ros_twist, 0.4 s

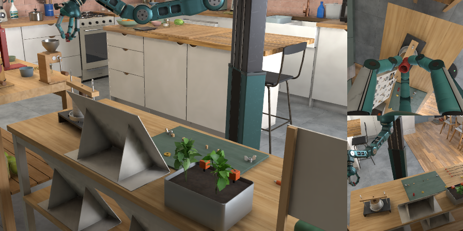R 766 -70 418, 24 4 -97, -92 -30 -24, 16, tips 0 -15 152, 13 8 152, -16 9 152. Base. Camera 778 1880 713, -24 -91 -34, -97 26 0

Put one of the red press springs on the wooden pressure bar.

twist: {linear: {x: 0.001, y: 0.000, z: -0.095}, angular: {x: 0.00, y: 0.00, z: 0.00}}
gripper: {position: 0.001}
thumb: {thumb_x: 0.000, thumb_y: 0.000, thumb_z: 0.000}
index: {index_x: 0.000, index_y: 0.000, index_z: 0.000}
middle: {middle_x: 0.000, middle_y: 0.000, middle_z: 0.000}
cmd_vel: {linear: {x: 0.000, y: 0.000}, angular: {z: 0.000}}
